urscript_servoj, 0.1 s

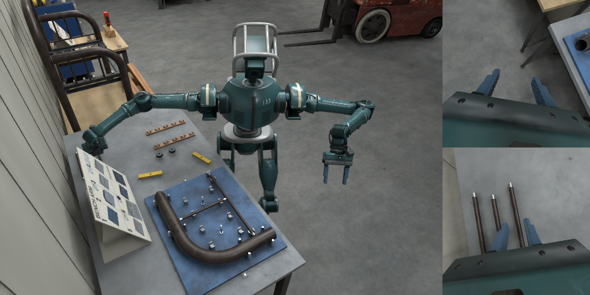R joints 80 96 -95 55 -109 89 112, 153 -802 51, -44 -25 -86, -49 87 -1, 32. L joints 70 82 -60 126 -108 72 40, 453 329 151, 55 -6 -83, -10 -100 1, 68. Torso joints 361. Base. Camera 1295 -142 1100, -75 -1 -67, 0 100 -1
servoj([1.3915, 1.6766, -1.6517, 0.9654, -1.9018, 1.5532, 1.9602]) # right
rq_move(180) # right
servoj([1.2140, 1.4250, -1.0531, 2.2012, -1.8768, 1.2636, 0.7030]) # left
rq_move(99) # left
set_torso([0.361])
set_base([0.000, 0.000, 0.0000])

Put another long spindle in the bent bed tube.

servoj([1.3550, 1.6611, -1.7016, 0.9538, -1.8493, 1.4899, 1.9844]) # right
set_base([0.000, 0.000, -0.0001])
